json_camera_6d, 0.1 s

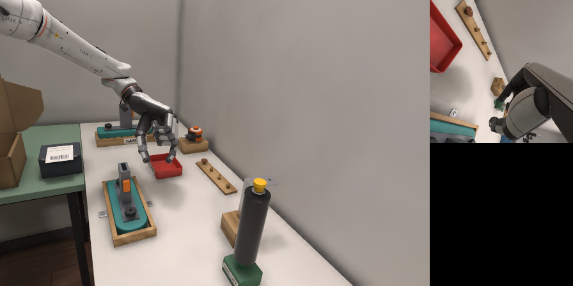R -167 40 726, 5 94 -35, 97 3 23, 24, tips 21 35 177, 21 98 178, 9 61 105, -14 57 94, -30 56 85. Base. Camera 494, 10 -91 -40
{"arm": {"position": [-0.167, 0.040, 0.726], "rotation": [-0.229, 0.348, 0.909, 0.972, 0.031, 0.233], "gripper": 0.024, "thumb": [0.021, 0.035, 0.177], "index": [0.021, 0.098, 0.178], "middle": [0.009, 0.061, 0.105], "ring": [-0.014, 0.057, 0.094], "little": [-0.030, 0.056, 0.085]}, "base": [0.000, 0.000, 0.000]}

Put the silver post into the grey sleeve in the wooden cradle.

{"arm": {"position": [-0.117, 0.038, 0.709], "rotation": [-0.260, 0.356, 0.898, 0.961, 0.004, 0.277], "gripper": 0.024, "thumb": [0.021, 0.035, 0.177], "index": [0.021, 0.097, 0.178], "middle": [0.009, 0.061, 0.104], "ring": [-0.014, 0.057, 0.093], "little": [-0.030, 0.056, 0.085]}, "base": [0.000, 0.000, 0.000]}
